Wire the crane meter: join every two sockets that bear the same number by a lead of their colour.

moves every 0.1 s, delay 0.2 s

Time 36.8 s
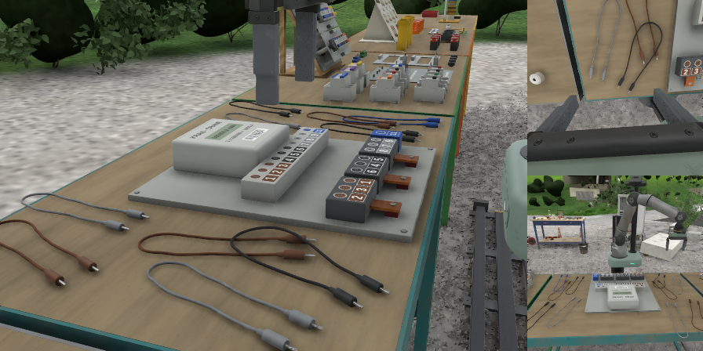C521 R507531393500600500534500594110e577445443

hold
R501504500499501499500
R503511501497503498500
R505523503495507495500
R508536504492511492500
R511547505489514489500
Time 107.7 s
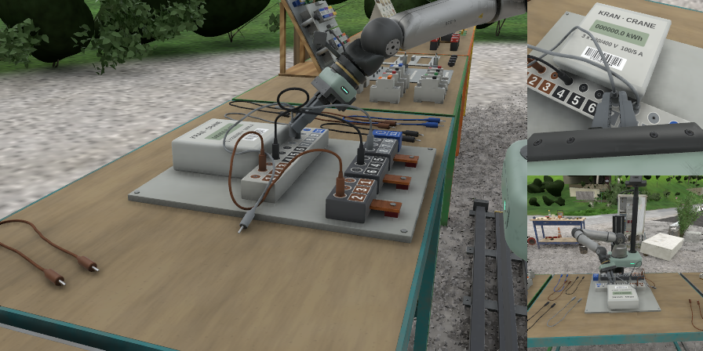C521 R514575512430571490486500599010e639513544

R500510500
R500510500
hold
R500503500e499502501
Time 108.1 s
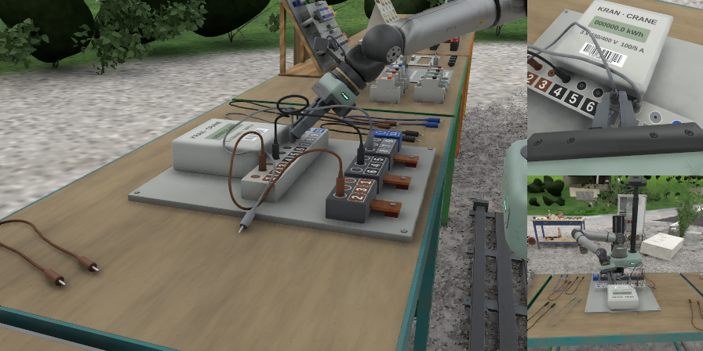C521 R514577512429570491486499599010e639515544

R500500500
R500499500
hold
hold
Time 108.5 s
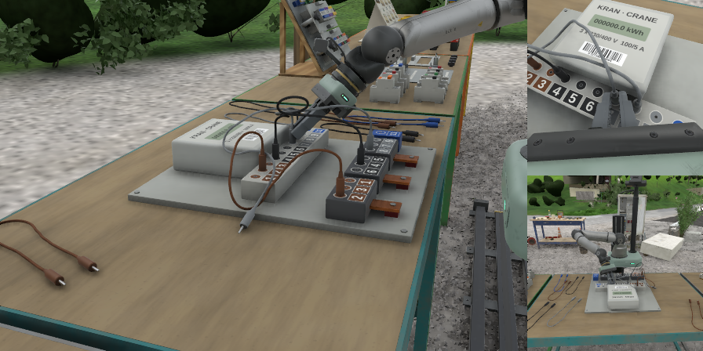C521 R514577512430570490486500599010e639516544

R500499500500500500510
hold
hold
hold
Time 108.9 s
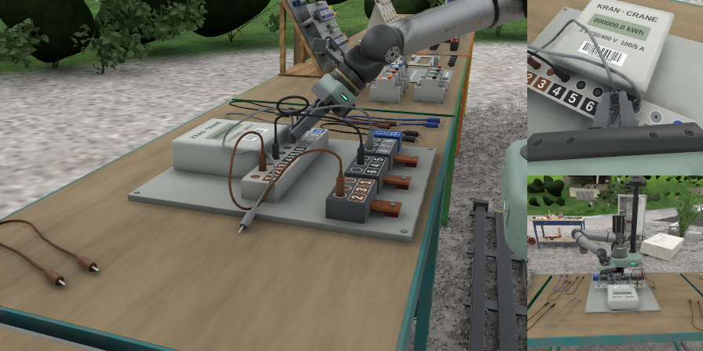C521 R514577512430571491486500599010e638515544

R501499500
R504496500
R507488501
R510477502499501500500e512481492
R510464501498502499500e516474490
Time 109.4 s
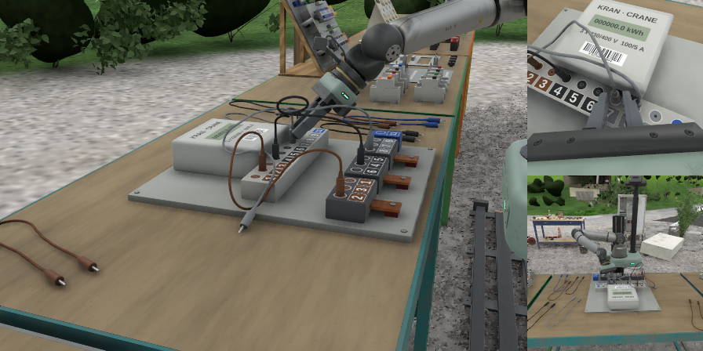C521 R514576512430571490486500599020e639514544

R510452501497503498500e516469487
R508445498493506497500e512467486
R505445495489510494500e506469488
R500452487484515491500e494467489
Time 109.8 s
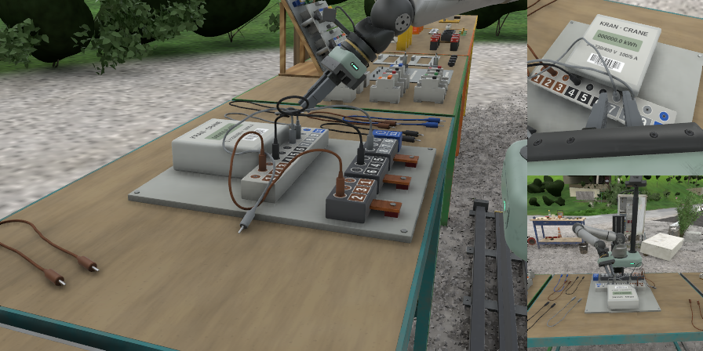C521 R519561512431572491489503599020e646503539

R494463476480521489500
R488476466478524488500
R483488459478526487500
R480496454478528486500
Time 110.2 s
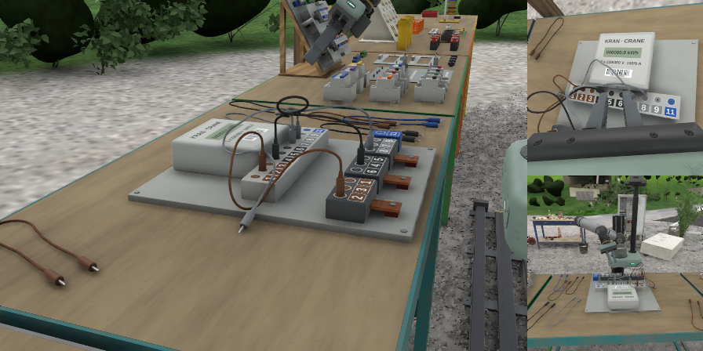C521 R519540506438578489514525596020e643487534

R479500451479528485500e450459475
R480501453481528485500
R481501455484528486500
R481501456485528486500
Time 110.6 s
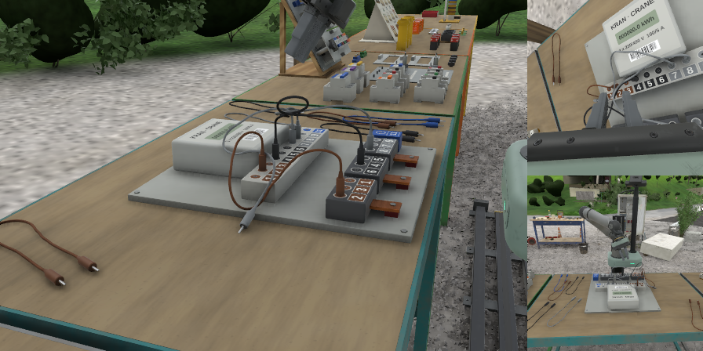C521 R511537486451586485558544569020e624468524

R480501454485530485500
R480504453486531484500
R481508455488531484500e452488466
R483517461489531484500e454496472
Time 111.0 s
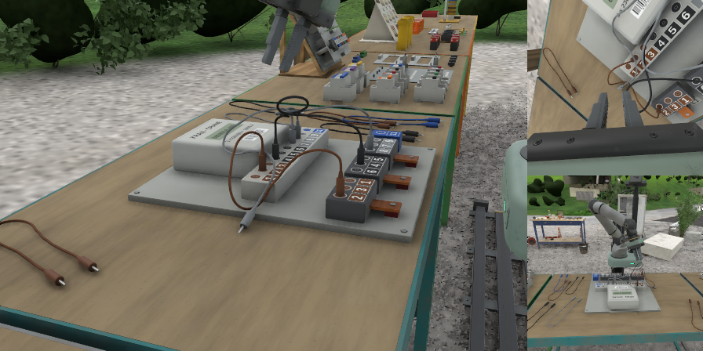C521 R503537466465592483589538525020e603457510

R487529469491530485500e456511488
R492542479493526487500
R496552487494520489500
R499555493496513493500
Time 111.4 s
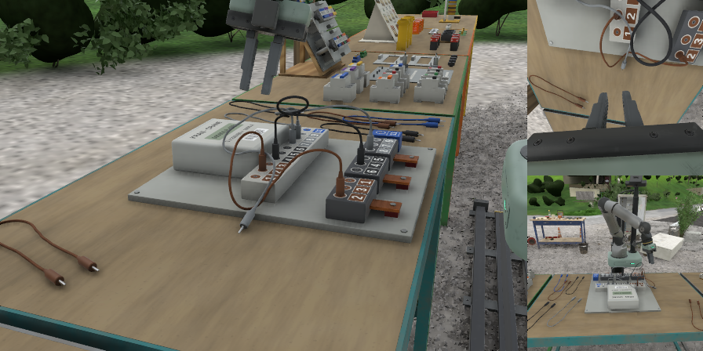C521 R496545448481596481596514476020e582456499

R499553498498507496500
R500542499500504498500
R500528499
R501515499
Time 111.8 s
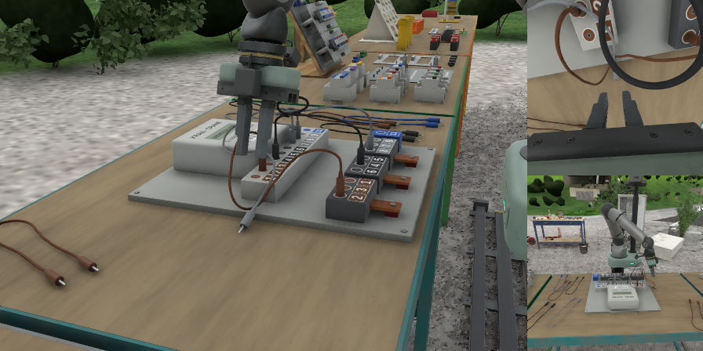C521 R495569445488597478589501455020e568465499

hold
hold
hold
hold
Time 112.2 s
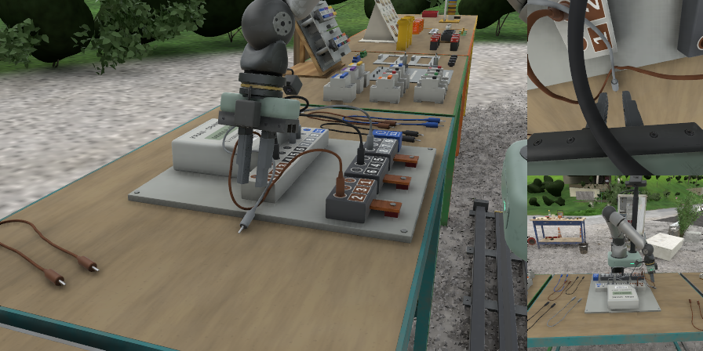C521 R495577444489597479588500453020e564468498

R499504499499500500500
R498510497499501500497
R497517495
R496521494499500501500
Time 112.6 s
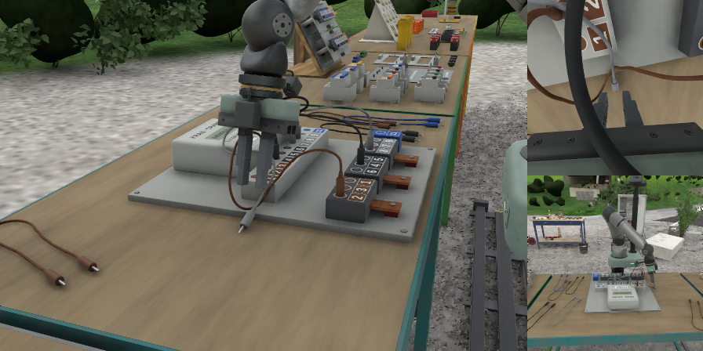C521 R495578444488597478588500453018e563469499

R497521495
R498518497
R499512498
R500506500
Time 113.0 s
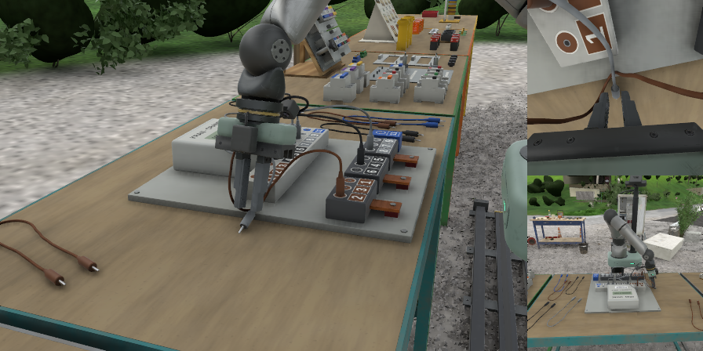C521 R494587442488597477588500453017e558473498

hold
R500501500500500500482
hold
hold
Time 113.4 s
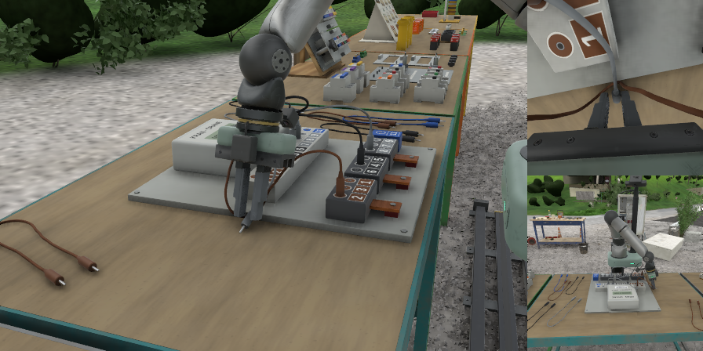C521 R494589441488597477588500453017e556475497

hold
R500499500
R500496500
R500491500
R500481500
R500471500500500499500
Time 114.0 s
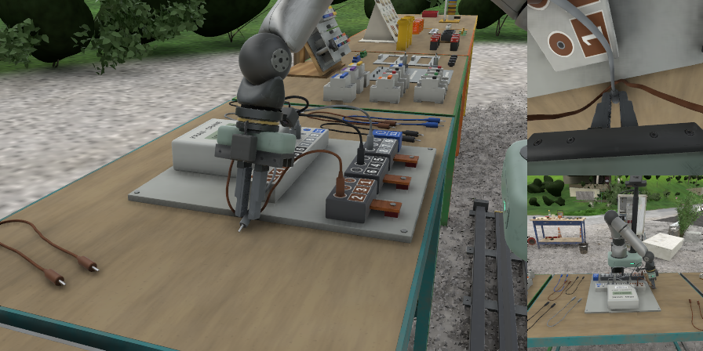C521 R493589441488597477588500453011e557475497

R500459500500501499500e518480497
R500451500501501499500
R501448500502502497500
R502448502503503495500
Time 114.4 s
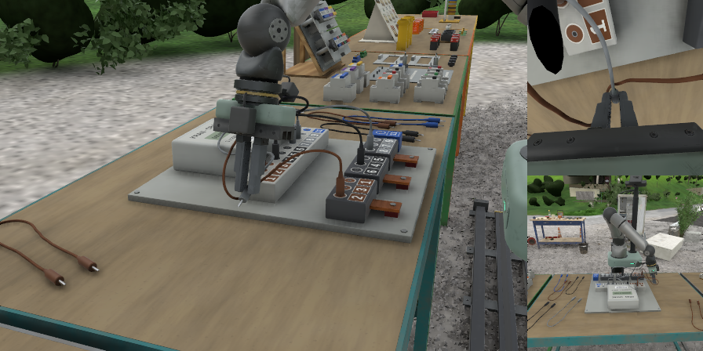C521 R493576442488597477588499452011e562469497

R505449505505505493500e515484493
R509450510507508490500e513487494
R516460519508510488500e512487492
R523471527509511487500
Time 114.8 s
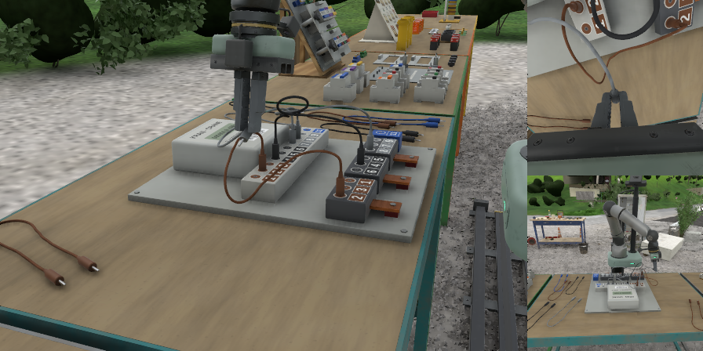C521 R495553442493598483585497448011e571460494

R531482535510512486500
R536491542510513485500
R538496544510513485500
R538499543510512485500
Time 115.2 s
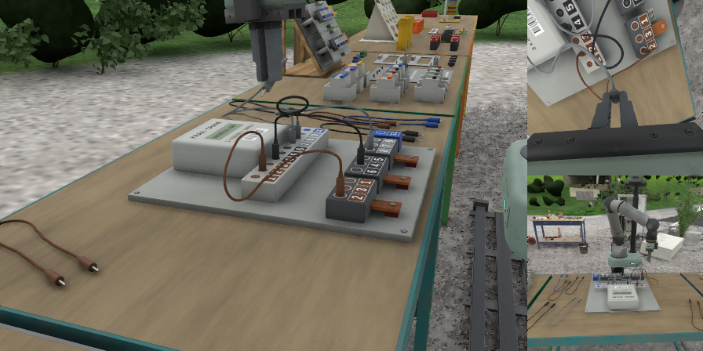C521 R502539452507600494576491435011e578454491

R539500544510512485500
R541500546510513485500
R542499546510513485500
R541499545511513485500
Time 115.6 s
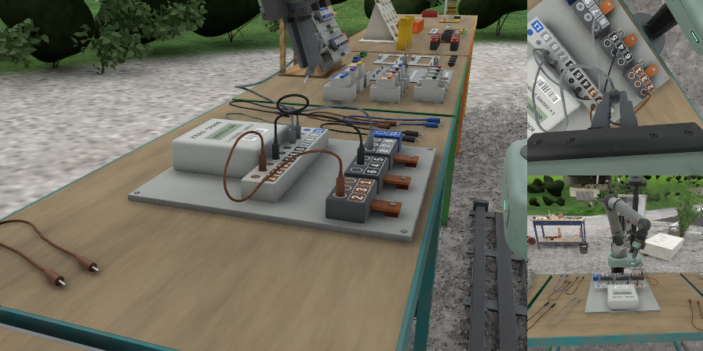C521 R519537471529595506559487421011e584450490

R539501543510513485500
R536505540509512485500
R532514536509512486500
R528523530510512486500
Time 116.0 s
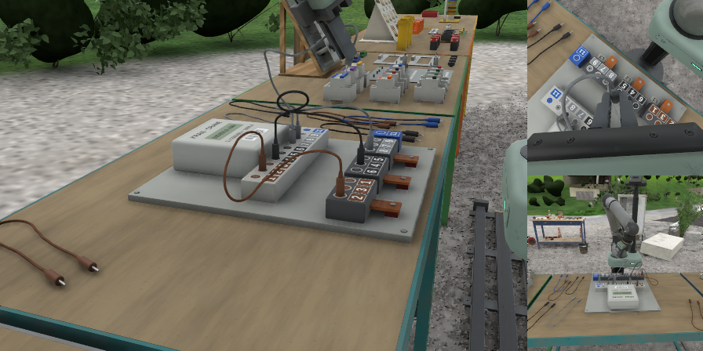C521 R538537493554584512536490407011e588449491

R520534521508509488500e483523524
R511543512505507492500
R505548505503505495500
R502549501502502497500
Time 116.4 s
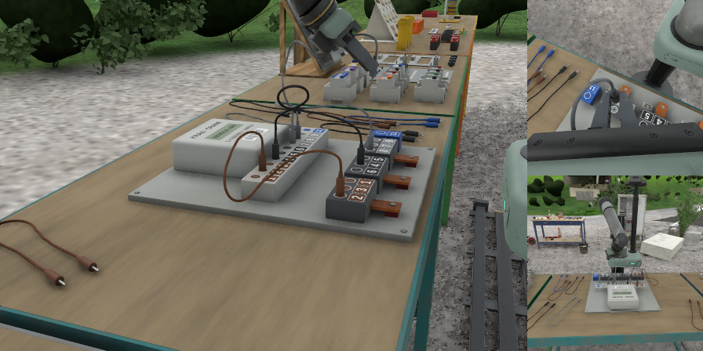C521 R550547507571569512519497402011e583456499

R500542500501501499500
R500531499
R500519500
R500511500500500500500
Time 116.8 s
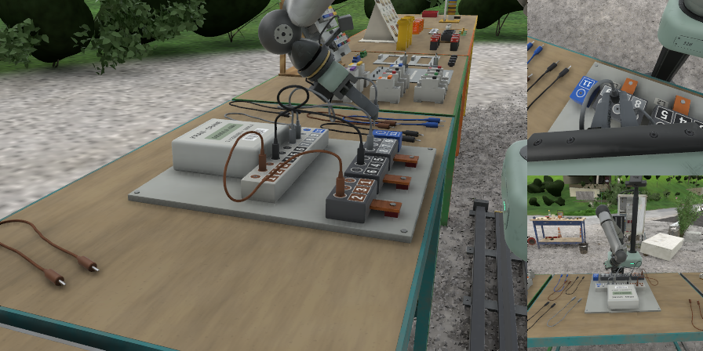C521 R552565508576564510514500401011e573468507

hold
R500501500
hold
hold
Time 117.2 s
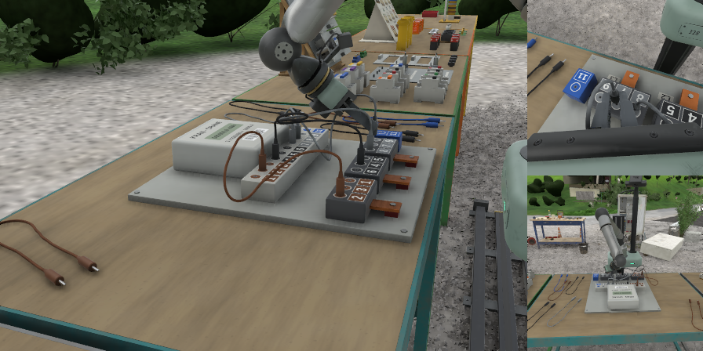C521 R552573508576564510513500401011e571471509

hold
R500501499
R500503499501500499500
R500506500
R500507500
R500507500
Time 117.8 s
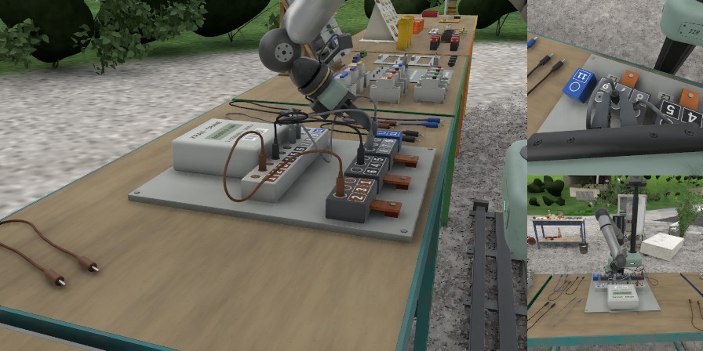C521 R552574508576564510513501401011e570472509

R500508500
R500511500
R500511500e497509506
R500510500
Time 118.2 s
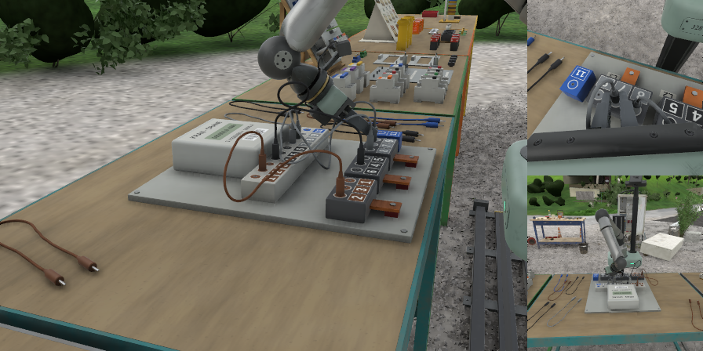C521 R552576508577563511513501401011e569474510

R500506500
R500503500
R500500500
hold
